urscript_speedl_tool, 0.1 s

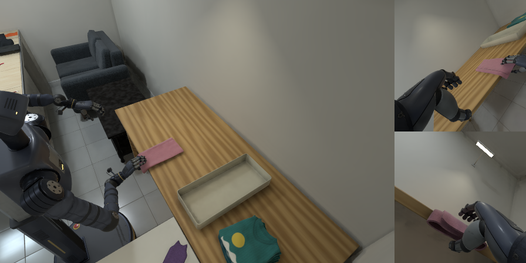R -355 1095 848, 74 38 56, 30 -93 23, 66, tips 15 6 125, 21 88 126, 4 85 125, -13 86 122, -27 85 109. L -638 873 1043, 42 91 6, -90 42 -12, 68, tips 15 -6 124, 21 -88 125, 4 -88 125, -12 -88 122, -27 -87 110. Base. Camera 1896, 0 69 72, 100 0 0

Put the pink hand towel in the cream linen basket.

speedl(in_tool([0.003, 0.006, -0.006, 0.00, 0.00, 0.00]), a=5) # right
rq_move(96) # right
set_thumb([0.000, 0.016, 0.000]) # right
set_index([0.000, -0.017, 0.000]) # right
set_middle([0.000, -0.016, 0.000]) # right
set_ring([0.000, -0.017, 0.000]) # right
set_little([0.000, -0.021, -0.003]) # right
speedl(in_tool([0.000, 0.000, 0.000, 0.00, 0.00, 0.00]), a=5) # left
rq_move(75) # left
set_thumb([0.000, 0.000, 0.000]) # left
set_index([0.000, 0.000, 0.000]) # left
set_middle([0.000, 0.000, 0.000]) # left
set_ring([0.000, 0.000, 0.000]) # left
set_little([0.000, 0.000, 0.000]) # left
set_base([0.000, 0.000, 0.00])
